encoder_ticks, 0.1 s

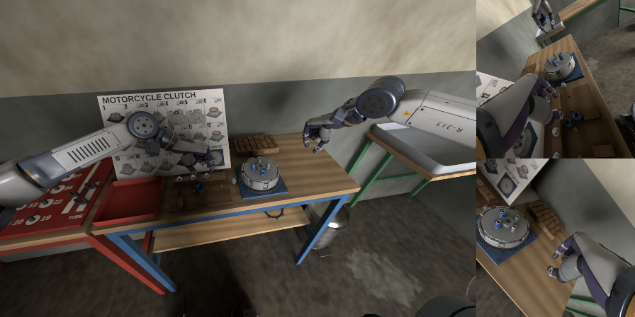R joints 130 74 -120 112 -88 58 -162, 525 -331 978, 0 0 -100, 94 34 0, 10, tips 15 29 124, 15 64 125, 6 44 74, -10 40 66, -21 39 60. L joints 84 37 -81 93 112 -58 -25, 532 26 918, -13 -16 -98, -23 97 -13, 15, tips 15 -26 124, 15 -68 125, 6 -43 74, -10 -40 66, -21 -39 59. Torso joints 588. Base. Camera 133 -15 1308, 75 -13 -65, -18 -98 0
3522,2895,677,3321,1041,2709,200,10,15,29,124,15,64,125,6,44,74,-10,40,66,-21,39,60,3005,2469,1127,3109,3323,1390,1763,15,15,-26,124,15,-68,125,6,-43,74,-10,-40,66,-21,-39,59,588,0,0,2048

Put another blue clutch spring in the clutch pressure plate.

3521,2894,677,3321,1042,2709,200,9,15,29,124,15,64,125,6,44,74,-10,40,66,-21,39,60,3021,2471,1121,3115,3295,1323,1656,15,15,-26,124,15,-68,125,6,-43,74,-10,-40,66,-21,-39,59,588,0,0,2048
